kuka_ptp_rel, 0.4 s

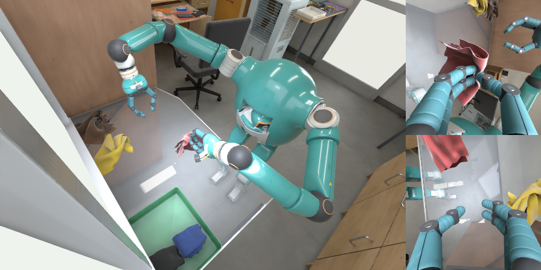R joints 123 85 -84 83 128 -90 37, 533 -285 998, -8 39 -92, 98 -13 -14, 30, tips 0 -24 146, 12 23 147, -12 23 147. L joints 89 50 -43 108 -77 57 -26, 475 -70 978, -4 -85 -53, -6 -53 85, 0, tips 0 11 144, 12 -3 146, -12 -2 146. Torso joints 378. Base. Camera 814 228 1574, -50 -38 -78, -71 69 12

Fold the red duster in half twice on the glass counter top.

R: GRIP(30.2)
L: PTP_REL {A1 -3.99, A2 2.45, A3 1.28, A4 0.83, A5 1.52, A6 0.01, A7 -4.00}
